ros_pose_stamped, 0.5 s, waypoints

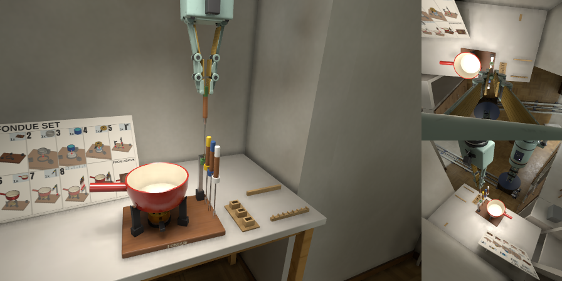R 1070 -8 1127, -2 0 -100, -6 -100 0, 12. Camera 462 223 1200, 87 -36 -34, -37 -93 3
pose: {position: {x: 1.0699, y: -0.0077, z: 1.1267}, orientation: {x: 1.000, y: -0.029, z: -0.011, w: 0.001}}
gripper: {position: 0.0121}

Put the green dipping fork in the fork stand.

pose: {position: {x: 1.0678, y: -0.0078, z: 1.0563}, orientation: {x: 1.000, y: -0.029, z: -0.003, w: 0.000}}
gripper: {position: 0.0004}
